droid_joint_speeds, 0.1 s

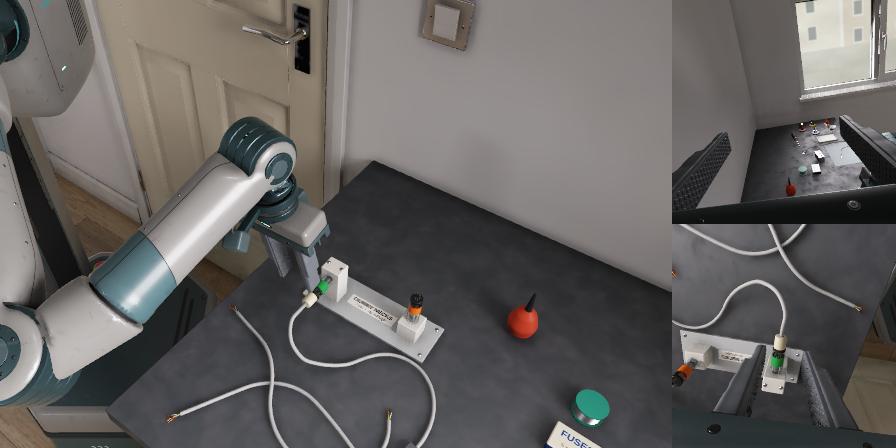R joints 38 58 -27 120 -106 103 -11, 531 -375 914, 16 13 -98, -81 59 -6, 42. L joints 161 10 -126 143 16 -58 -29, 489 -100 1339, 77 -63 -7, -63 -78 0, 128. Torso joints 690. Camera 555 -939 1575, 4 71 -70, 100 -2 3

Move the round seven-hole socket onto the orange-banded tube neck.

[0.02, 0.06, -0.23, -0.04, -0.04, -0.21, 0.01, 0.67, -0.01, 0.00, -0.01, 0.00, -0.01, -0.01, 0.00, 0.00, 0.003]
